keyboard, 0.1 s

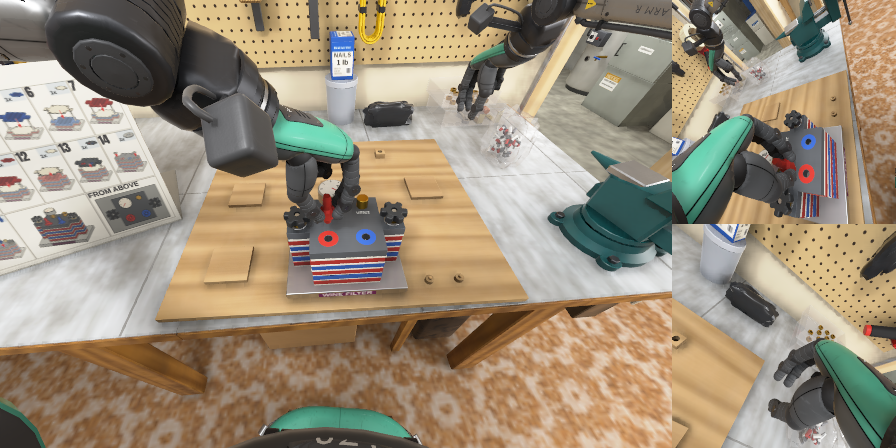R 287 249 554, 0 100 0, -6 0 100, 22, tips 15 28 125, 24 66 126, 6 66 125, -10 40 66, -21 39 60. L -13 224 222, 2 100 2, -83 3 -55, 8, tips 15 -36 123, 24 -57 124, 7 -61 125, -10 -43 56, -22 -41 51. Base. Head 3 44. Camera 394, 0 75 66, 100 0 0

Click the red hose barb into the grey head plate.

L> d1 f7 x8
